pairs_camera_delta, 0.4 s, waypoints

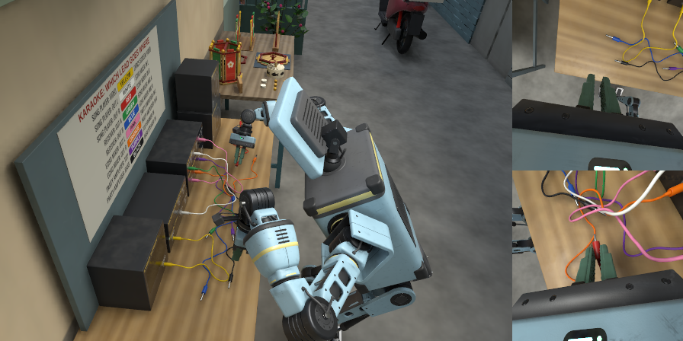R -83 -41 1839, -22 98 0, -96 -21 20, 10. L -55 236 1137, -27 75 60, 9 -60 80, 12. Base. Camera 1934, 4 -80 -60

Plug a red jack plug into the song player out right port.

R: position x=-11 y=-27 z=-63 rotation rx=-0.9 ry=+13.5 rz=+9.7 grip=-10 | L: position x=+0 y=+0 z=+0 | base forward=+0 left=+0 turn_left=+0.0
